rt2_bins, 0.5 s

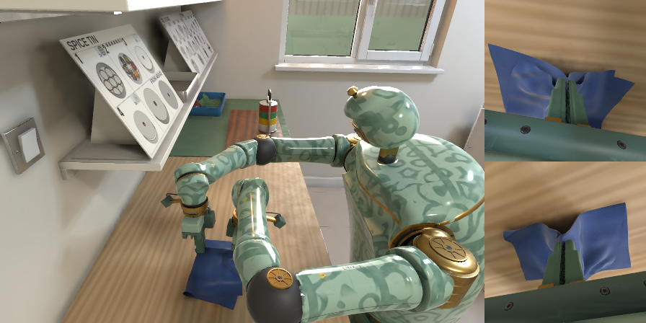R 605 29 74, -7 2 -100, -11 -99 -1, 3. L 497 43 56, 10 -3 -99, 13 99 -1, 2. Base. Camera 480 656 676, 3 -88 -47, -100 -4 2

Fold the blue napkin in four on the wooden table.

0 117 135 150 128 129 130 251 112 132 158 128 125 134 255 128 128 128
